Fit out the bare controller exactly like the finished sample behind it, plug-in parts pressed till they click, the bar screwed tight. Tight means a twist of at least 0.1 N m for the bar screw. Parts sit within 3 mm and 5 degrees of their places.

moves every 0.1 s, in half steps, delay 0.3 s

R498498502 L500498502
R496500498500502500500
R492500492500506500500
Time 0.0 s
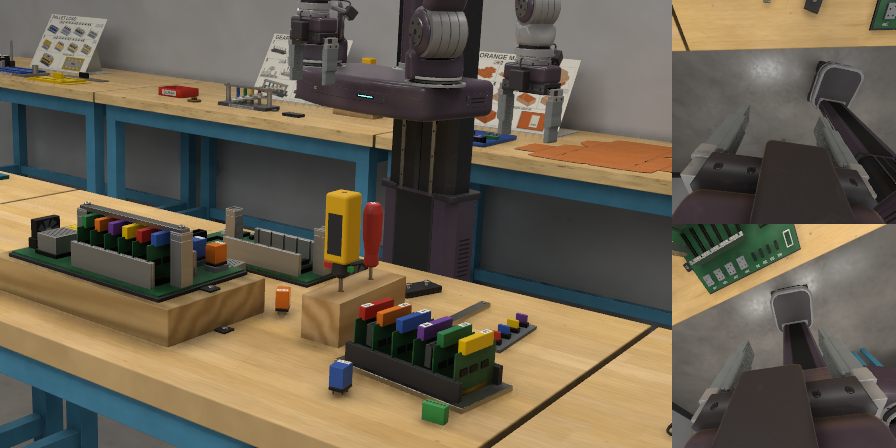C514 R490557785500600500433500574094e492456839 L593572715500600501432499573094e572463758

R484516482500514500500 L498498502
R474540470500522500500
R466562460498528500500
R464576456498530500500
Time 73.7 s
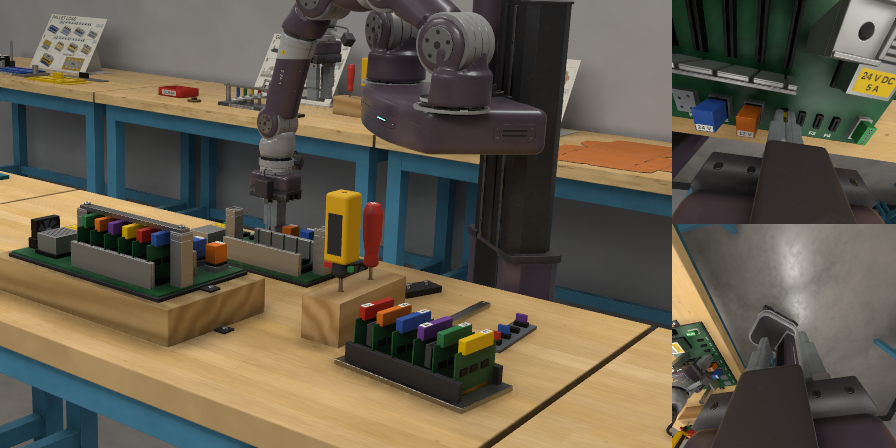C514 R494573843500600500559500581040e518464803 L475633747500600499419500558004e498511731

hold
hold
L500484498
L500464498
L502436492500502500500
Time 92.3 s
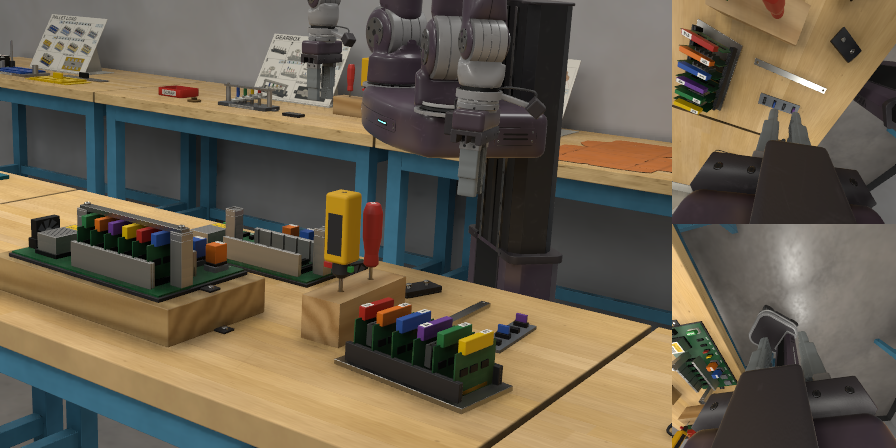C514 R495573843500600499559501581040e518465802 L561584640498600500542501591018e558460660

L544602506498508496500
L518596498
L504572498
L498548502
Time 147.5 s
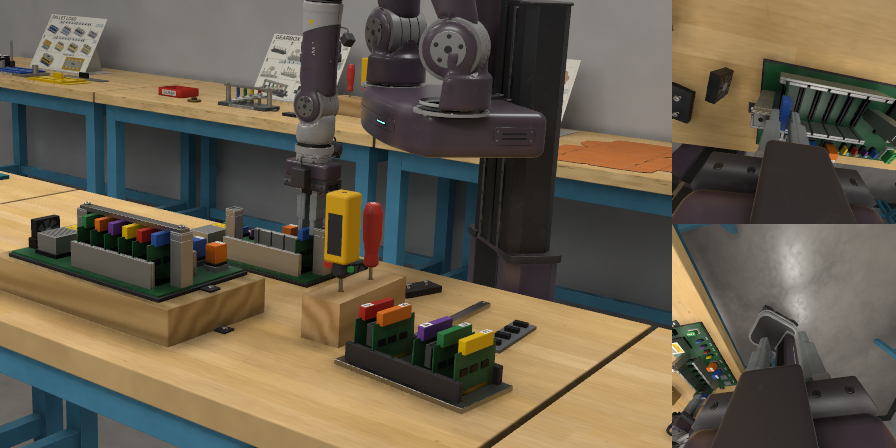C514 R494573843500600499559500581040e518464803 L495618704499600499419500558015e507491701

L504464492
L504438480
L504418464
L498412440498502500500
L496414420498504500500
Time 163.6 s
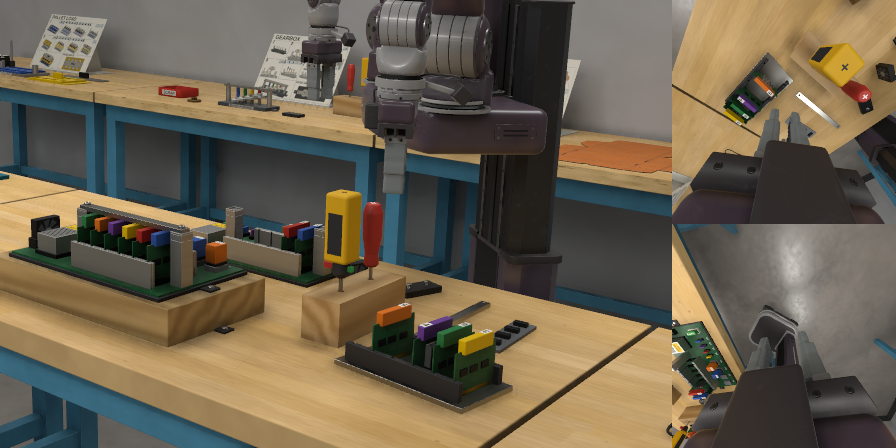C514 R495573843500600499559501581040e518464803 L529577607500600501506499600016e541463648

L556534422498446498500
L556540426498448498500
L556548428498450498500
L554556432498454498500
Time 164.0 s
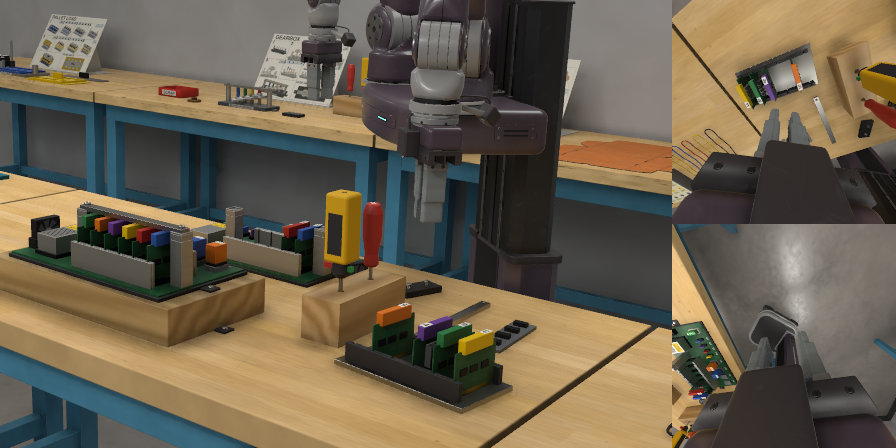C514 R495573842500600499559500581040e518464803 L540583590499600501467499594016e545471635

L546564444496460500500
L536568458496468500500
L522556474498480500500
L510540488
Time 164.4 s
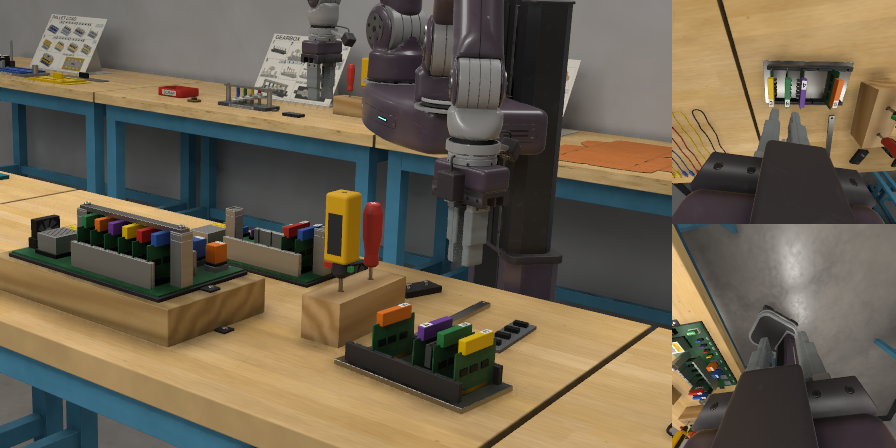C514 R495573842500600499559500581040e518464803 L552594575500600501436499577016e551483623

L502520498498496498500
L500506502498498498500
hold
hold
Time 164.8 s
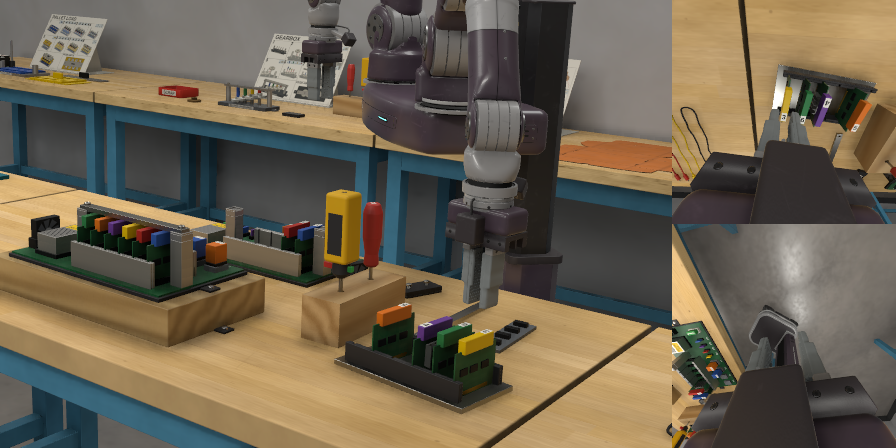C514 R495573842500600500559500581040e518464803 L556605570500600501427499568016e554494616

hold
hold
L500498502
L500498504
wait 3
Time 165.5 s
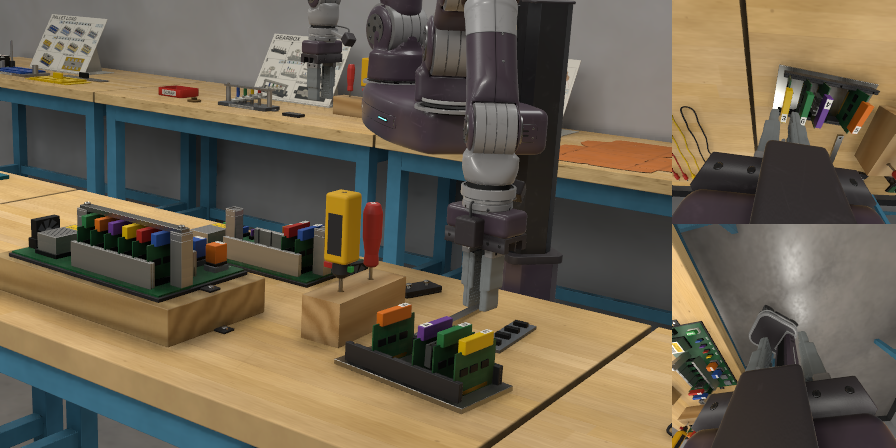C514 R495573842500600500559500581040e518464803 L556606571500600500427500568016e554495616

Re504508494 L498504504500502500507
L498514506
L498526506
L498536504
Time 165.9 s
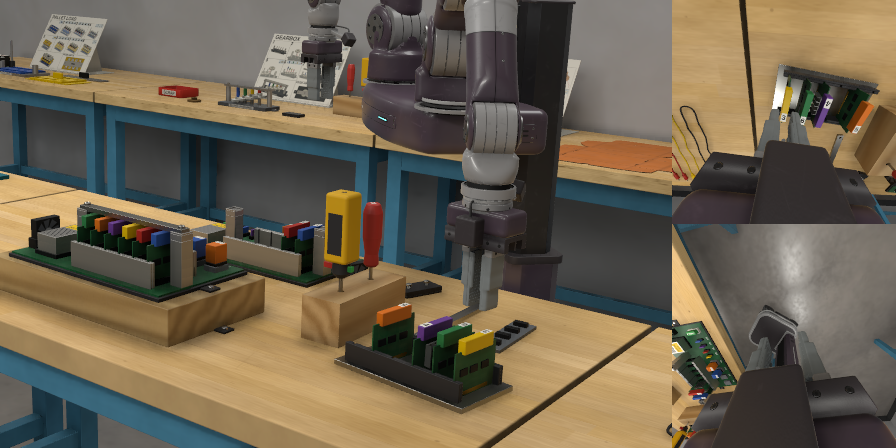C514 R495573842500600500559500581040e518464803 L556606571500600500427500568016e554495616

L498544504
L500542502
L500532500
L500520502
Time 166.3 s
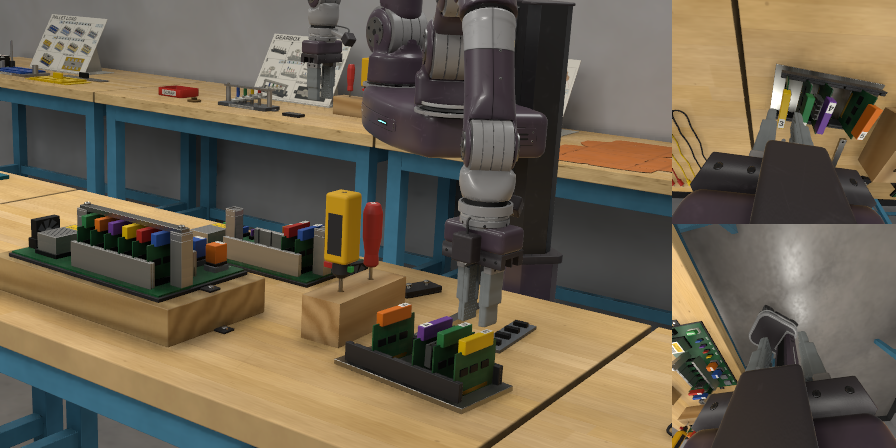C514 R495573842500600500559500581040e518465802 L556612572500600500427500569023e554499615

L500508502
hold
hold
hold
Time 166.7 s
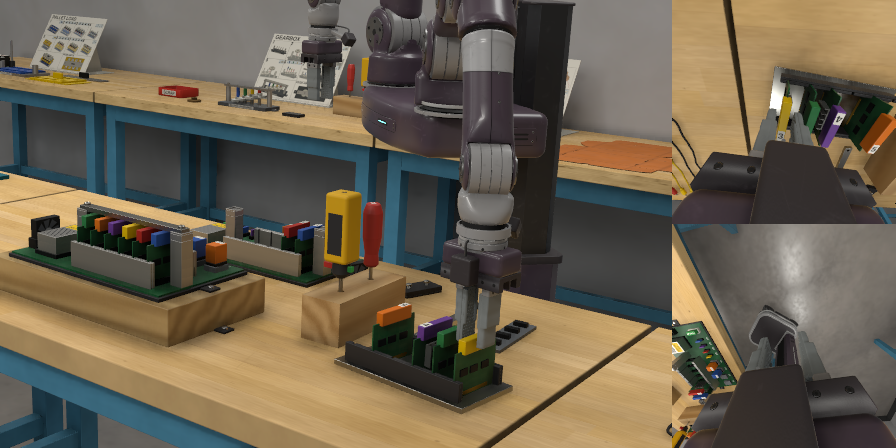C514 R495573842500600500559500581040e518465802 L556619572500600500427500569023e554505613

hold
L500498500500500500477
hold
L500498502
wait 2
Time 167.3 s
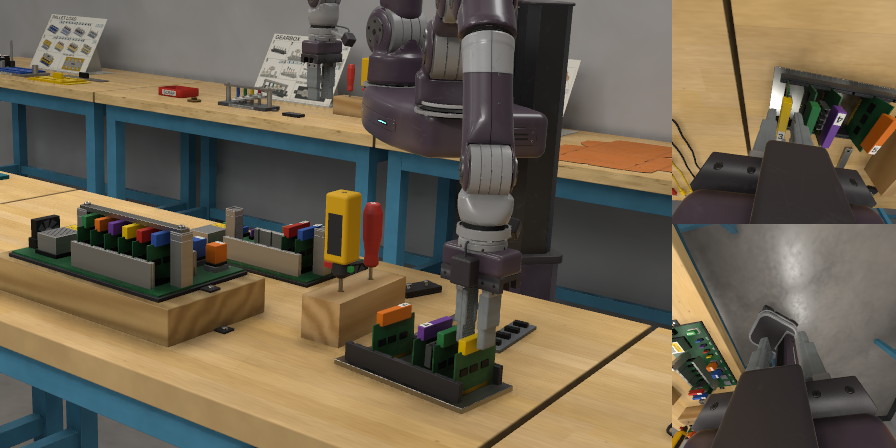C514 R495573842500600500559500581040e518465802 L556619572500600500427500569023e554505613

hold
L500482502
L500462502
L500432502
L498406504
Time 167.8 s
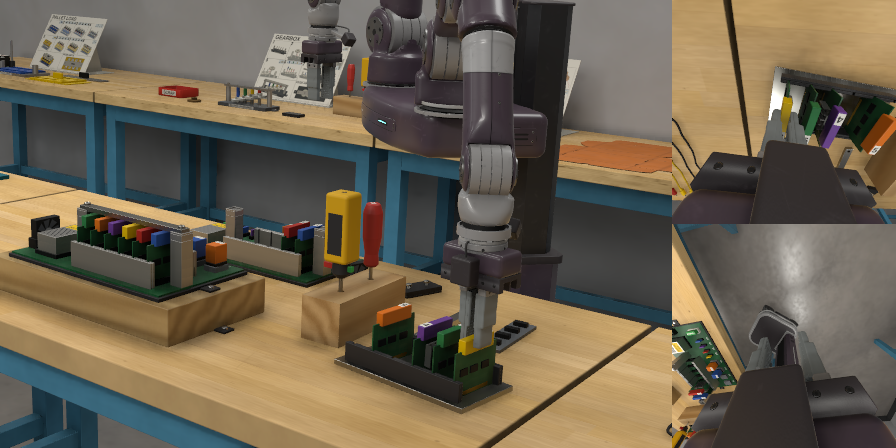C514 R495573842500600500559500581040e518465802 L556619572500600500427500568011e554505613

L496386506
L492376512
L480378526
L466386542
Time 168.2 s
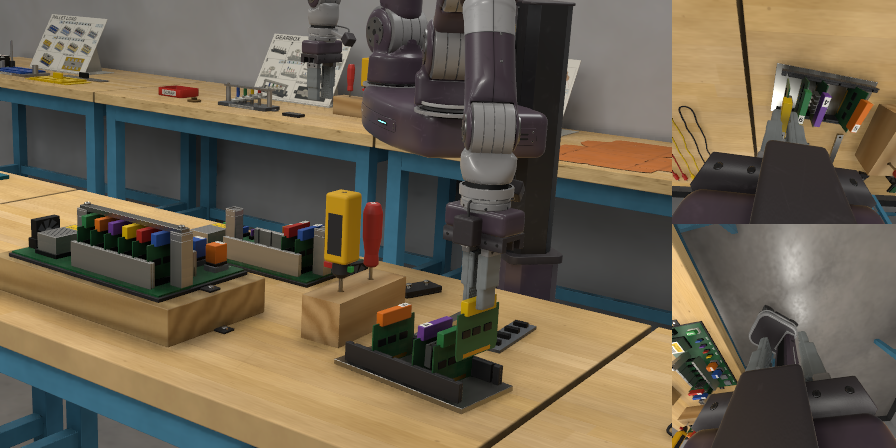C514 R495573842500600500559500581040e518465802 L556603572500600499427501569011e554495617

L452400558502498500500
L442412572
L434426584502498502500
L432440592502498502500
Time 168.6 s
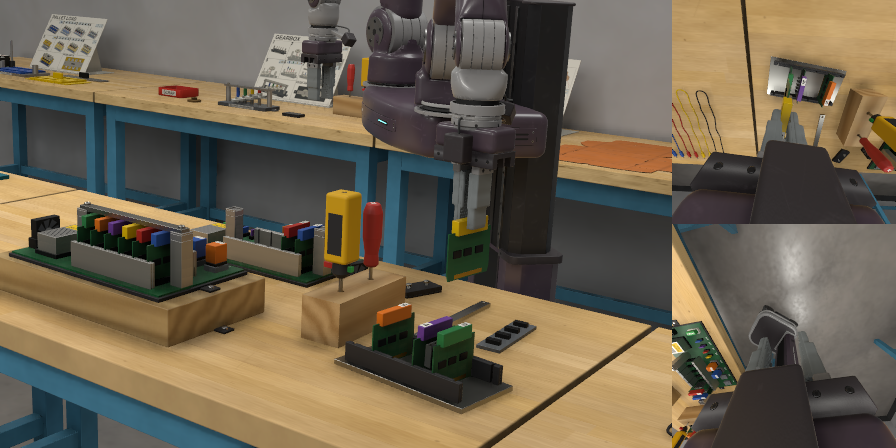C514 R495573842500600500559500581040e518465802 L550578578501600499427501568011e552476629

L430452598502498502500
L430460602502498502500
L432470604504496502500
L432478608
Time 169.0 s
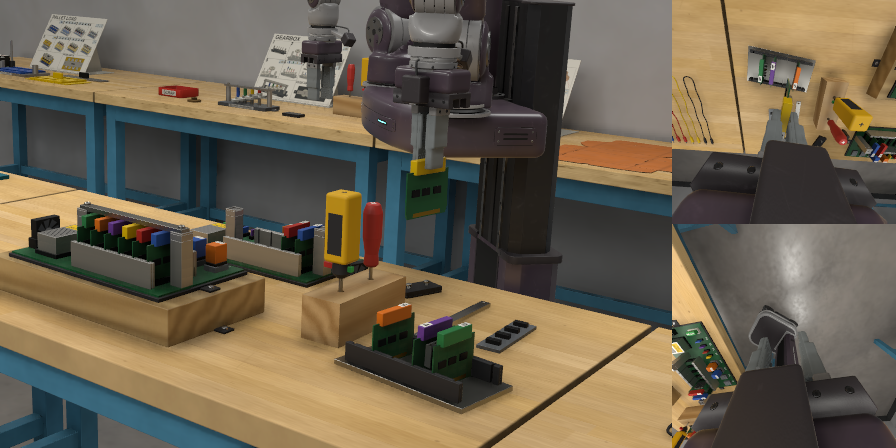C514 R495573842500600500559500581040e518465802 L536563597500600498426501567011e547463648

L432486610502498502500
L436490610502496502500
L439496612
L441502612504498502500
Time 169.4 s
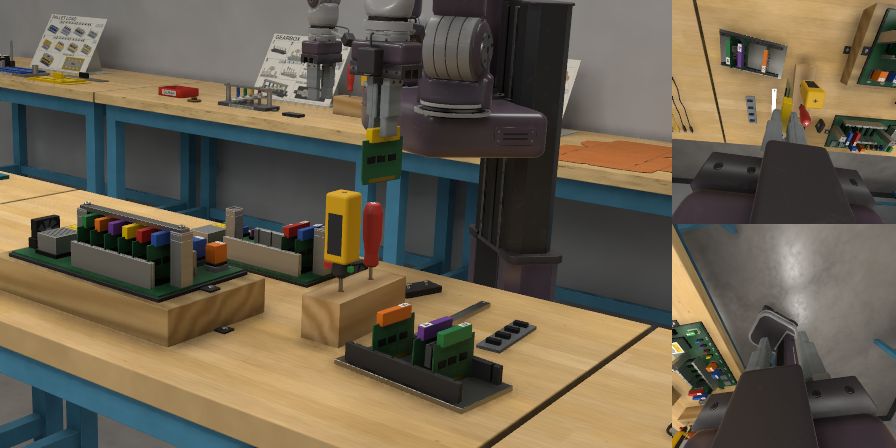C514 R495573843500600500559500581040e518465802 L521557619500600498424501565011e544456666

L445508614504498502500
L447512616504496502500
L449518616504496502500
L451522616
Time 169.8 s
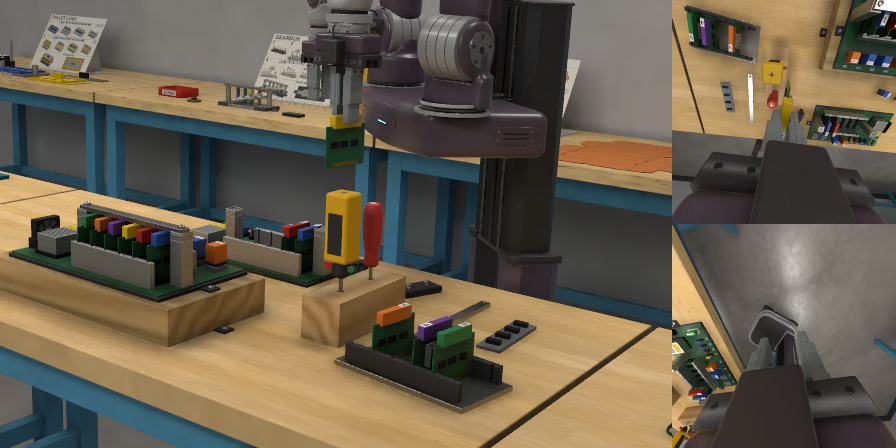C514 R495573843500600500559500581040e518465802 L507557643501600498423502564011e546454678

L455528616504498502500
L459534614504496502500
L461542614
L463548614506498502500
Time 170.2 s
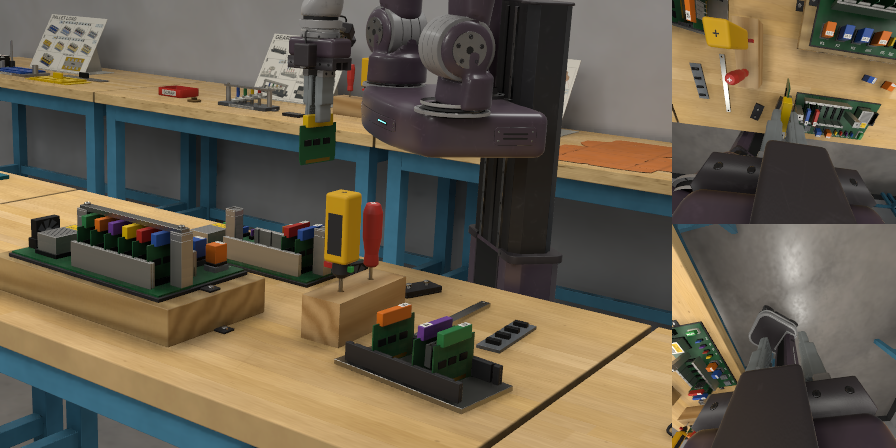C514 R495573843500600500559500581040e518465802 L496561668501600497421502562011e543454682

L466556610506498502500
L472566604504496502500
L476580592
L480590578
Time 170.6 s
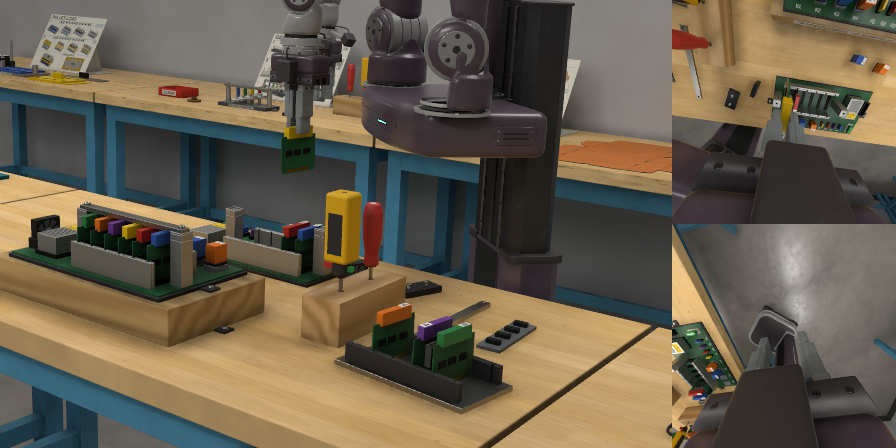C514 R495573843500600500559500581040e518465802 L487571692501600498420502560011e531458687

L488596552
L496594528
L500572510
L502548500
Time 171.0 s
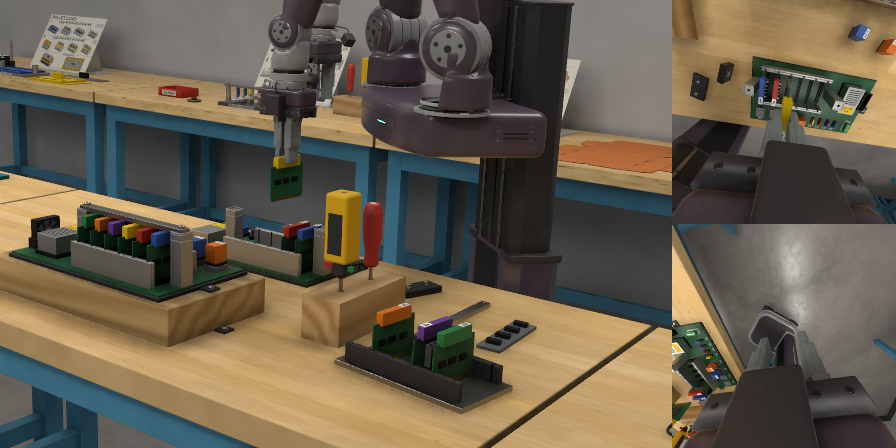C514 R495573843500600500559500581040e518465802 L482589711501600498419502559011e515468699

L502522498
L502506498
hold
hold
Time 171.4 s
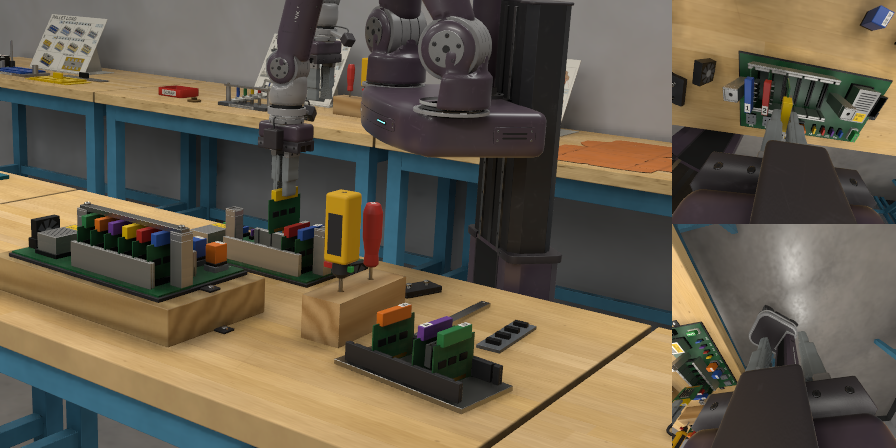C514 R494573843500600500559500581040e518465802 L482603713500600499419501559011e505479705

hold
hold
hold
L502500496
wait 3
L502506498500498500500
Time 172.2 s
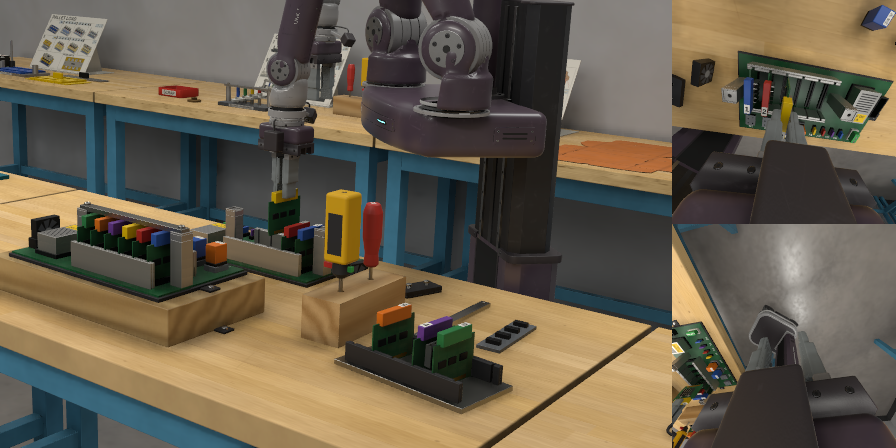C514 R495573843500600499559500581040e518465802 L482603713500600499419500559011e504480705

L502516496
L502520496
L502520498
L502524498
L502528498
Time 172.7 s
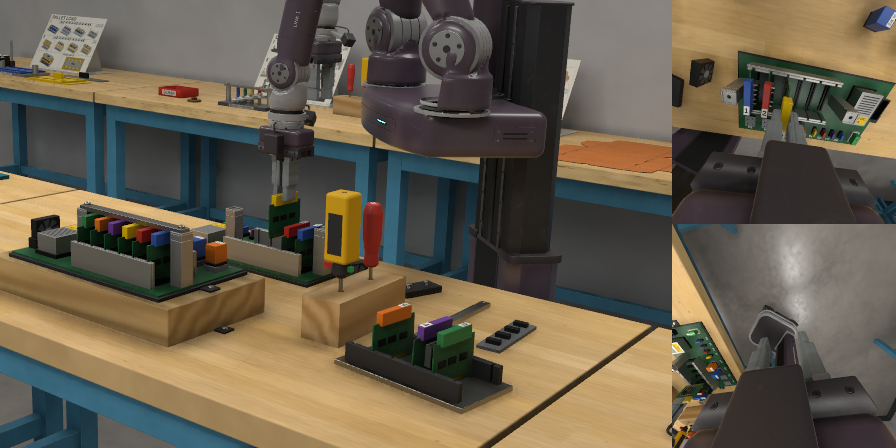C514 R495573843500600499559500581040e518465802 L482605712500600499419501558011e503482705

L502530498
L502530498
L502524498
L502514498
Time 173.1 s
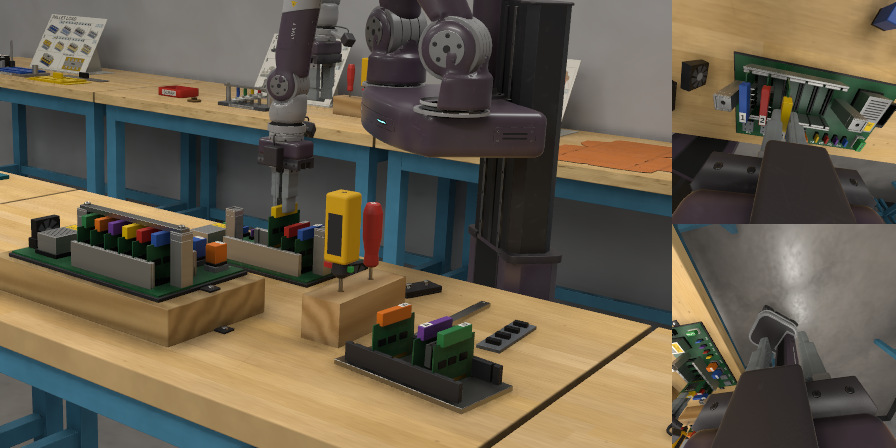C514 R495573843500600499559500581040e518465802 L482611712500600499419500558011e500486706

L502508498
L502510498
L502512498
L502514498
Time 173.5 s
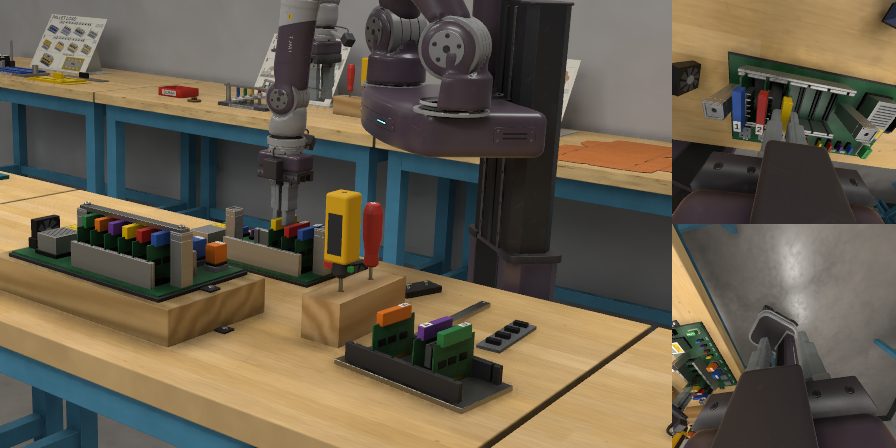C514 R494573843500600499559500581040e518465802 L482616712500600499419500558011e498491707

L502516498
L502516498
L502516498
hold
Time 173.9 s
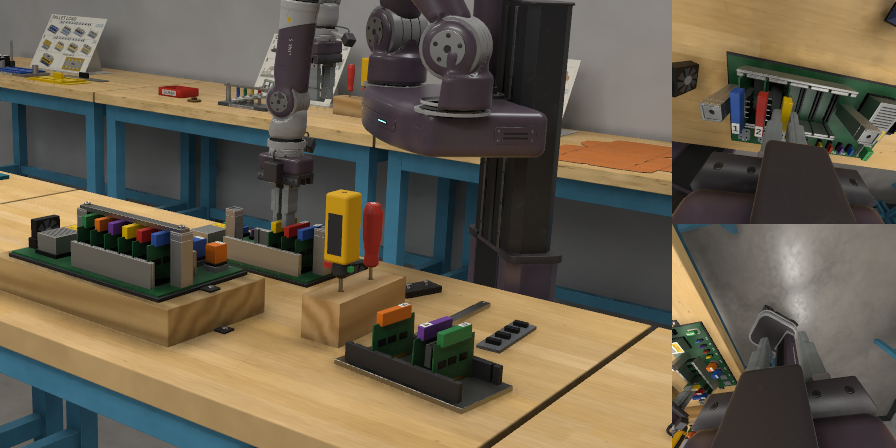C514 R495573843500600499559500581040e518465802 L482617712500600499419500558011e497492708

hold
hold
L502506498
L502498498
